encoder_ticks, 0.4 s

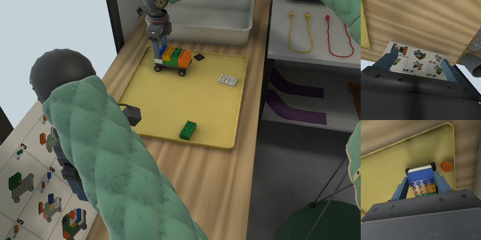R joints 119 49 -124 93 -73 78 44, 835 -369 78, 0 -1 -100, -12 -99 1, 62. L joints 119 51 -99 96 109 -101 45, 774 321 288, 0 0 -100, 0 100 0, 110. Torso joints 452. Camera 539 631 780, 15 -67 -73, -98 -20 -3
3401,2607,636,3109,1222,2935,2544,62,3397,2632,921,3140,3286,896,2562,110,452

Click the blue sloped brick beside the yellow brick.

3387,2606,635,3107,1218,2924,2544,50,3396,2630,921,3137,3285,896,2560,110,452
